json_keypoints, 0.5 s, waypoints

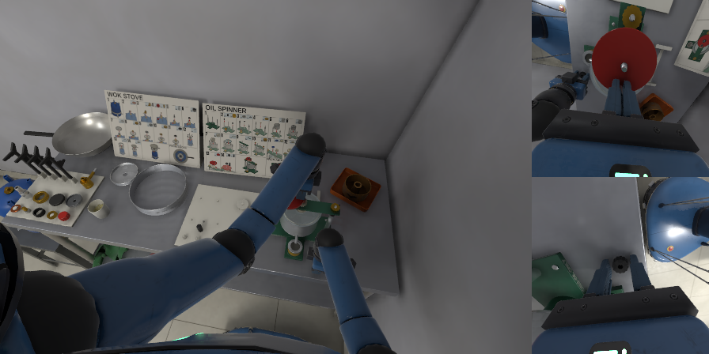R 418 -116 16, 1 0 -100, -100 7 -1, 35. L 563 -21 235, 0 0 -100, 100 -1 0, 7. Base. Camera 102 13 951, 58 10 -81, 17 -98 0
{"right": {"points": [416.9, -115.4, 135.8, 444.9, -117.7, 15.9, 390.2, -114.0, 15.6]}, "left": {"points": [563.2, -21.5, 355.4, 576.0, -21.4, 235.3, 549.3, -21.1, 235.4]}, "base": [0.0, 0.0, 0.000]}

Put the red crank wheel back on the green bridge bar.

{"right": {"points": [416.8, -115.5, 135.8, 428.9, -116.6, 15.9, 406.0, -115.1, 15.8]}, "left": {"points": [562.4, -21.8, 354.0, 586.3, -21.7, 233.9, 537.5, -21.3, 234.1]}, "base": [0.1, 0.0, 0.000]}
